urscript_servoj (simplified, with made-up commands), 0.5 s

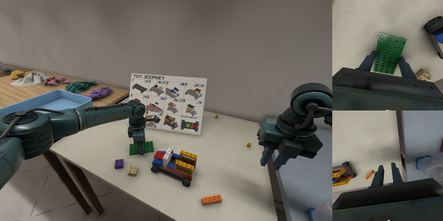R joints 97 80 -88 126 -84 96 75, 342 -332 151, 0 0 -100, -49 -87 0, 21. L joints 87 12 -105 60 96 -75 -36, 568 72 12, 0 -1 -100, -99 -11 0, 63. Torso joints 291. Base. Camera 119 -7 490, 84 -7 -53, -8 -100 0
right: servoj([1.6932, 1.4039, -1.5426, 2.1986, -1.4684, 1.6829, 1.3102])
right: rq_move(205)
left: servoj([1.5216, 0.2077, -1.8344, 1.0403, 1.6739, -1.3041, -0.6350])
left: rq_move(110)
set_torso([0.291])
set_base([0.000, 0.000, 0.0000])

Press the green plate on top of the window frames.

right: servoj([1.6935, 1.4056, -1.5423, 2.2007, -1.4685, 1.6827, 1.3106])
left: servoj([1.5585, 0.2251, -1.8133, 1.0766, 1.6824, -1.3427, -0.6638])
left: rq_move(132)
